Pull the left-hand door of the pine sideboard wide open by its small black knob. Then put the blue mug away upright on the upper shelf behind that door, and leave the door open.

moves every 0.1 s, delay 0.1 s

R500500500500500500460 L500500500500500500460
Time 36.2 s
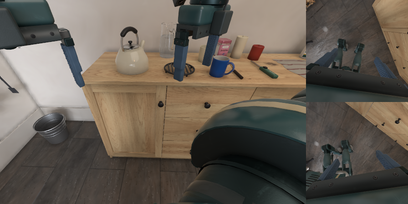C538 R523538325500600501574500568110e592501302 L453536296500600501574500567110e410494235

R500500500500500500460 L501502502502500499460
R500500500500500500460 L502506506504499497460
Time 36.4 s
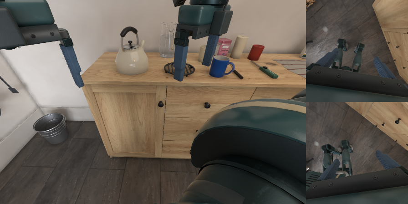C538 R523538325500600501574500568105e592501302 L453536296500600501574499567102e410494235

R500500500500500500460 L502510511507499494460
R500500500500500500462 L503515516510498491467
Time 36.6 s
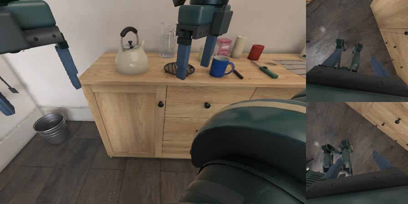C538 R523538325500600501574500568087e592501302 L453537297503600504573495568084e409495235

L504518519513498489500
L505519521514497488500
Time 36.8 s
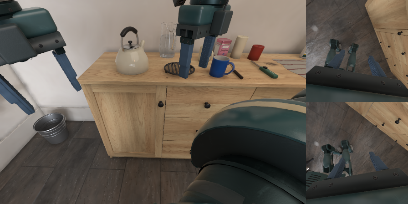C538 R523538325500600501574500568069e592501302 L454541301510599512572484568066e406497234

L505518521514497488500
L505517521514498488500
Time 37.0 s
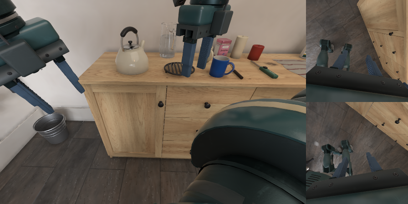C538 R523538325500600501574500568053e592501302 L455545305518596522569471567056e401501233

L505516520515498489500
L505516520515497488500e484517493
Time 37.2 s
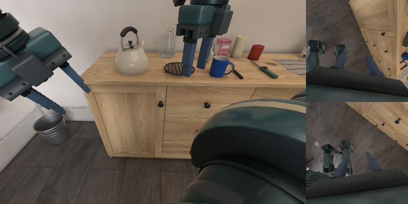C538 R523538325500600501574500568053e592501302 L456548310526591532565459564056e398505233

L505516520514497488500
L504516520514498488500
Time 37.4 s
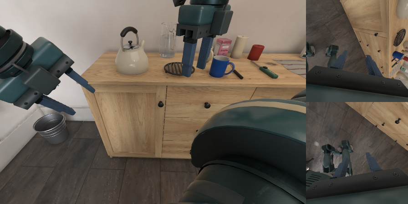C538 R523538325500600501574500568053e592501302 L457552314533585542559447561056e394509231

L504515519515498488500
L504515519515497488500
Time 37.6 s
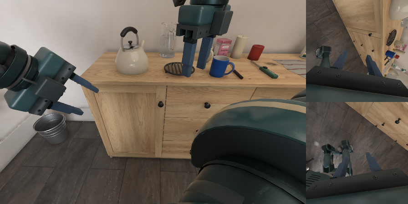C538 R523538325500600501574500568053e592501302 L458555318539577551553436556056e391513231

L504514519515497488500
L504515519514498488500
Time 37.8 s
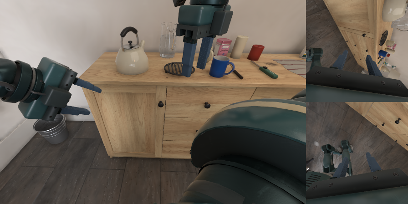C538 R523538325500600501574500568053e592501302 L459558322544567559546426549056e389518230

L503514519514497488500
L503514519515497488500
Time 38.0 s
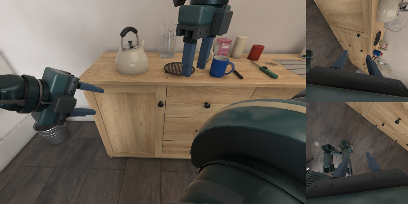C538 R523538325500600501574500568053e592501302 L460561326549557566539418542056e387523230

L503514518515498488500
L504514518514498488500
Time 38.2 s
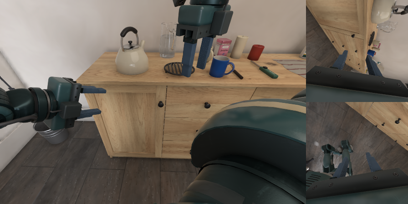C538 R523538325500600501574500568053e592501302 L461564330552545573530411534056e386528231

L504514518514498488500
L503514518515497489500
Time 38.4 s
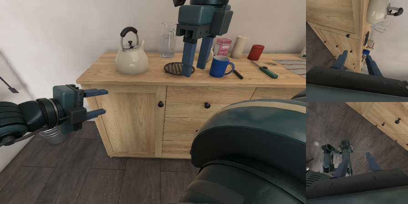C538 R523538325500600501574500568053e592501302 L462567333554533577522406525056e385537232

L501514518515497489500
L501515518514497489500
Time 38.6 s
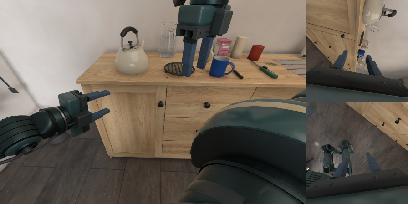C538 R523538325500600501574500568053e592501302 L462569337555520581513402515056e385553233

L502512515511498491500
L502510511508498493500
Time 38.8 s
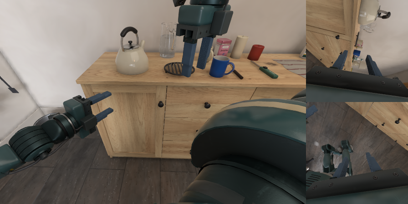C538 R523538325500600501574500568053e592501302 L462572341555508583505400506056e389568233

L501505507506499496500
L500503503
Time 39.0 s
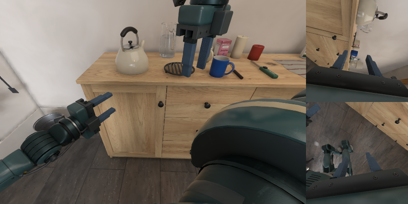C538 R523538325500600501574500568053e592501302 L463574343554502584501400501056e392576233

hold
hold
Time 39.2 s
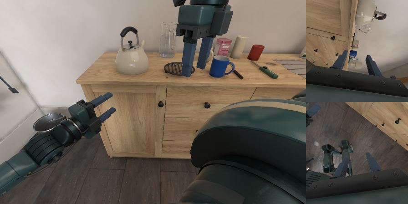C538 R523538325500600501574500568053e592501302 L462574343554500584500400500056e394578233

hold
R499500500500501501500
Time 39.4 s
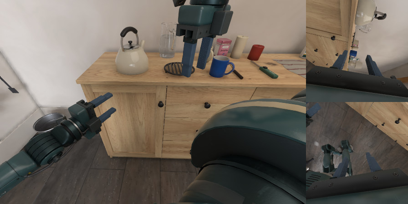C538 R523538325500600501574500568053e592501302 L463574343554500584500400500056e394578233

R497502500499502502500
R493503499498504504500
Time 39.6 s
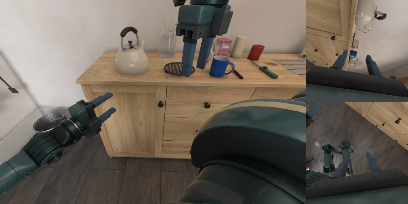C538 R523538325499600501574500567053e593501302 L463574343554500584500400500056e394578233

R489505498497507506500
R486506498495510508500
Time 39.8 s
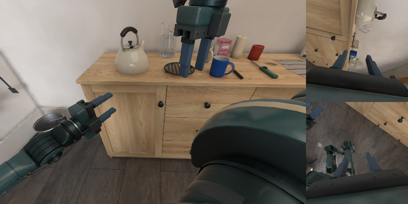C538 R521539325496600499576504564053e593501302 L463574343554500584500400500056e394578233

R483506498494513509500
R479506497492515511500
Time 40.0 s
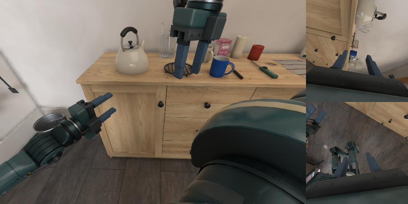C538 R518540324489599496581511558053e593502303 L463574343554500584500400500056e394578233

R476506496490517512500
R473506496488520514500
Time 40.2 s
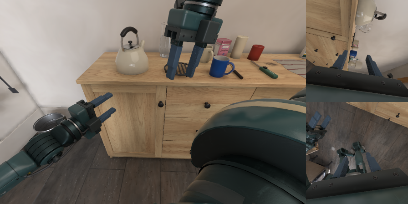C538 R513542323481598492585521547053e593503304 L463574343554500584500400500056e394578233

R471504496486523515500
R468501496482526516500
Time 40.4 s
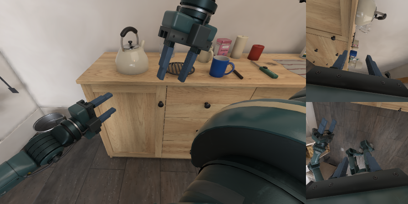C538 R508543323469594487589533532053e594505305 L462574343554500584500400500056e394578233

R466498497479528516500
R465495499475529515500e503513509
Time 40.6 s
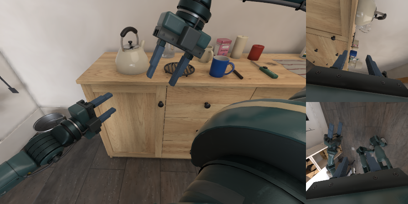C538 R501543322456588481588547509053e594507306 L462574343554500584500400500056e393578233

R464491500471531516500e503516510
R464488503468532516500e503516509
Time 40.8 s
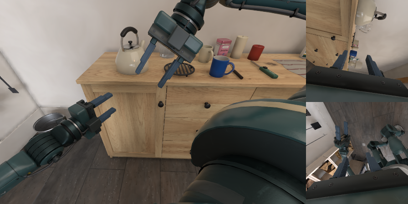C538 R493541322442578476581555481053e595509308 L462574343554500584500400500056e394578233

R465483507464533516500e503515508
R467478513460533517500e503517509
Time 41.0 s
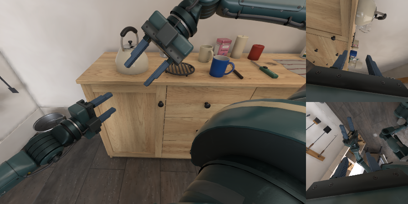C538 R486538322428564475567556451053e595512310 L462574343554500584500400500056e393578233

R469474519456534518500e503518509
R473470524452533518500e503518508
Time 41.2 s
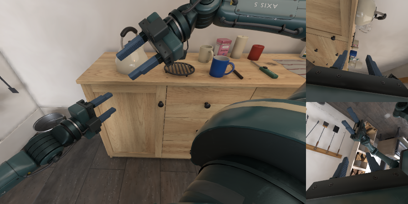C538 R479534325415547477545543422053e596516312 L462574343554500584500400500056e394578233

R478467531449532519500e502518508
R485466539447530521500e501518508
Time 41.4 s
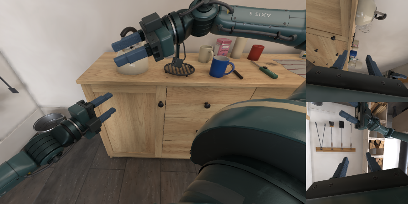C538 R474527331405528485520516403053e596519313 L462574343554500584500400500056e394578233

R492468545445529523500e500518508
R499471550444527525500
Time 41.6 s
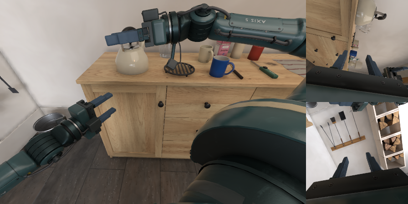C538 R471520339400509498500479402053e596523315 L462574343554500584500400500056e394578233

R506476552445525526500
R512484553446523527500
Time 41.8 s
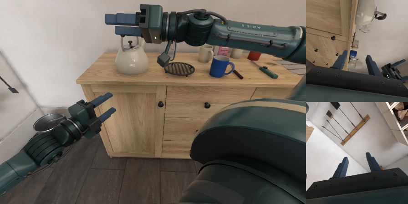C538 R472514350402493516491441420053e596527317 L463574343554500584500400500056e394578233

R517493553446522528500e498516508
R521503551447522529500
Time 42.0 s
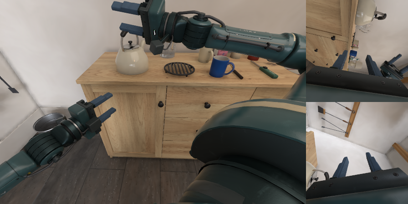C538 R475512361408485536495413450053e596531319 L463574343554500584500400500056e394578233

R524511546449521529500
R526521542451521529500
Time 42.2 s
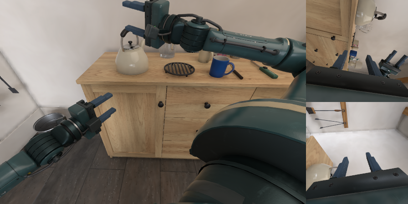C538 R479513371418484555509402485053e595534320 L462574343554500584500400500056e394578233

R526528537454521528500
R526534530456521527500
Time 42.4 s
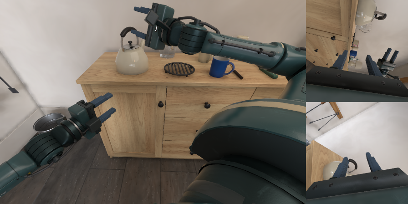C538 R485518380430490571530406516053e595537322 L462575343554500584500400500056e394578233

R525537522459521525500
R525539515463522524500
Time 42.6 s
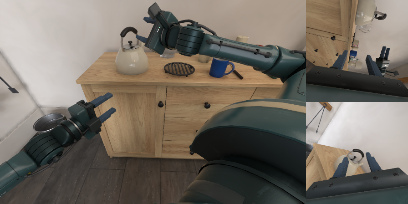C538 R490525385442502582551423538053e594539323 L462575343554500584500400500056e394578233

R523540509467522521500
R521539503470522519500
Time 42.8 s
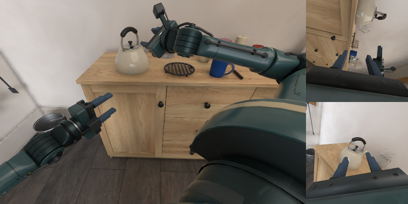C538 R495533388454515588569444546053e592540325 L462575343554500584500400500056e394578233

R520537498472522516500
R519534495475521514500
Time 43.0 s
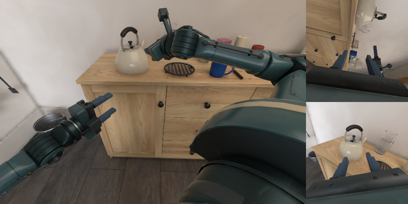C538 R499541388465528589582464544053e591542326 L462575343554500584500400500056e394578233

R518531493479520512500
R516528491482518510500
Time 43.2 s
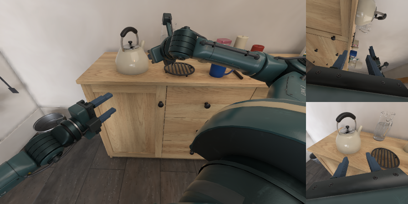C538 R503548387474540588591479536053e589544328 L462575343554500584500400500056e394578233

R514524490485516508500
R512520490487515506500e494505506
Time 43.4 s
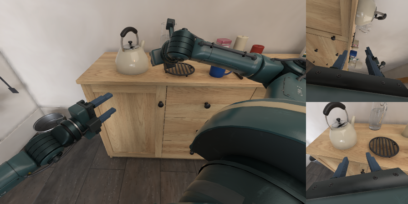C538 R506554385482550585596490526053e588546329 L463575343554500584500400500056e394578233

R511516490489513504500e494504506
R509512491491511503500e496503505
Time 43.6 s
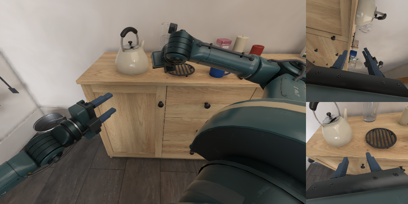C538 R509558383488556582598496517053e587547330 L462575343554500584500400500056e394579233

R507509493494508502500e497502503
R504506496496505501500e498501502
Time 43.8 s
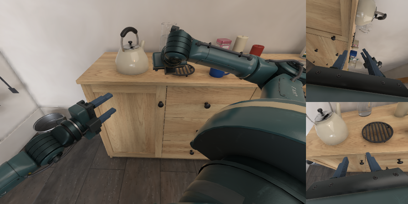C538 R510560381493561579599499510053e586547330 L462575343554500584500400500056e394578233

R503504498498503501500
hold
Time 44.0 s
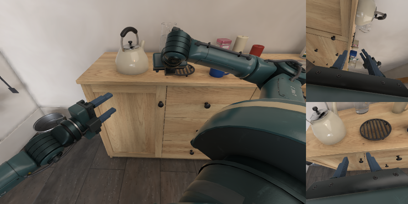C538 R511561381495562578600500507053e586547331 L463574343554500584500400500056e394578233

hold
hold
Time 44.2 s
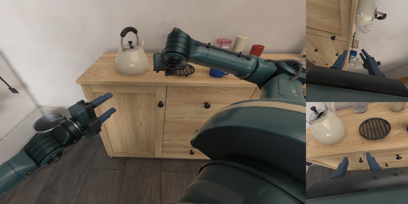C538 R511562380495563578600500506053e586547331 L463574343554500584500400500056e394578233

R500501500 L500502500
R500505500e499506501 L500506500e500507500
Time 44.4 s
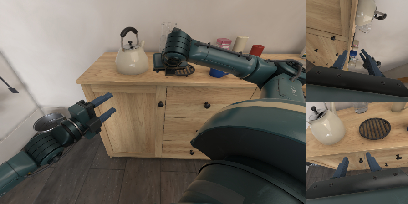C538 R511562380495563578600500506053e586547331 L463575343554500584500400500056e394578233

R500511500e499512501 L500511500e500513500
R500517500e499519501 L500517500e500518500
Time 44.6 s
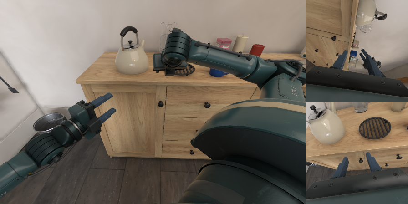C538 R511561380495563578600500506053e586546331 L462575343554500584500400500056e394578233

R500521500e500520500 L500521500e500520500
R500527500e500522500 L500527500e501524499
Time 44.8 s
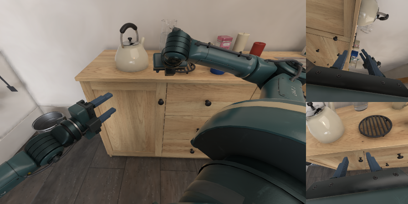C538 R511562380495563578600500506053e586546331 L463575343554500584500400500056e394578233

R500526500e501521500 L500526500e501524499
R500523500e500520500 L500522500e501522500
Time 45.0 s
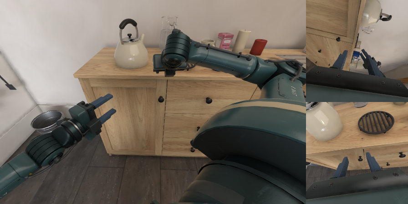C538 R511563380495563578600500506053e586546331 L462576343554500584500400500056e394578232

R500520500500500500500e500520500 L500520500e500521500
R500521500e500521500 L500521500e500521500
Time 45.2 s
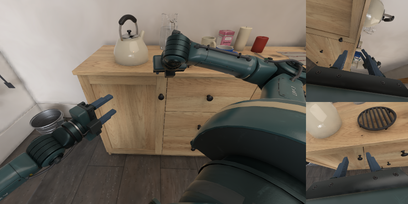C538 R511563380495563578600500506053e586546330 L462576343554500584500400500056e394578232

R500521500e499521500 L500521500e500521500
R500519500e499520501 L500519500e500520500
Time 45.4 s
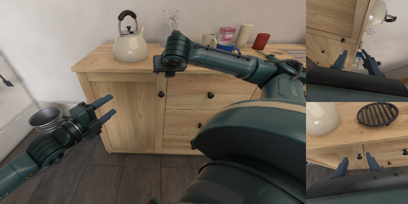C538 R511563380495563578600500506053e586546330 L462576343554500584500400500056e394578232

R500520500e500520500 L500520500e500520500
R500520500e500520500 L500520500e500520500
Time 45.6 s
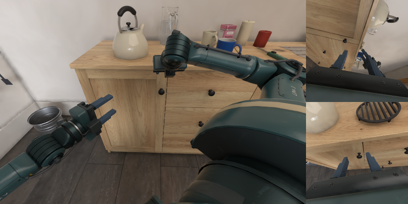C538 R511563380495563578600500506053e586546331 L462576343554500584500400500056e394578232

R500519500e500520500 L500519500e500519500
R500518500e499520500 L500518500e500519500
